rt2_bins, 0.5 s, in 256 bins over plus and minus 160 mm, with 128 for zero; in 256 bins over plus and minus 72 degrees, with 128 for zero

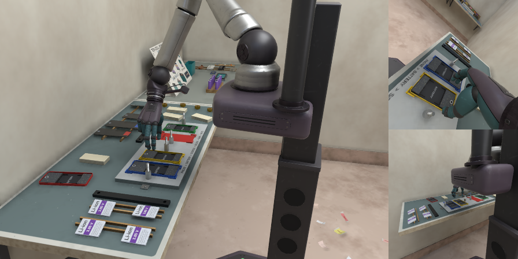R 388 17 76, 0 1 -100, -14 99 1, 71, tips 15 5 124, 24 90 125, 6 90 126, -10 40 65, -22 39 59. Base. Camera -99 981 573, 31 -87 -39, -94 -34 1

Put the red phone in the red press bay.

0 128 128 134 128 128 128 59 128 128 128 128 128 128 128 128 128 128 128 128 128 128 128 128 128 128
